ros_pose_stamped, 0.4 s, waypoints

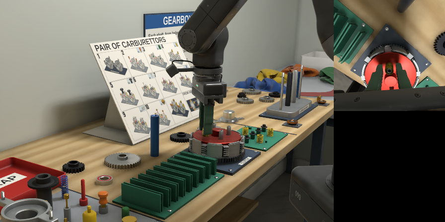R 318 -307 76, 0 0 -100, 8 -100 0, 26. Base. Camera 544 720 394, -12 -96 -26, -99 12 1
pose: {position: {x: 0.3176, y: -0.3067, z: 0.0761}, orientation: {x: 0.999, y: 0.038, z: -0.001, w: 0.000}}
gripper: {position: 0.0257}
base: {forward: 0.0000, left: 0.0000, turn_left: 0.000}

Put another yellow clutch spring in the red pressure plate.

pose: {position: {x: 0.3024, y: -0.3152, z: 0.1006}, orientation: {x: 1.000, y: -0.001, z: -0.001, w: 0.000}}
base: {forward: 0.0000, left: 0.0001, turn_left: 0.000}
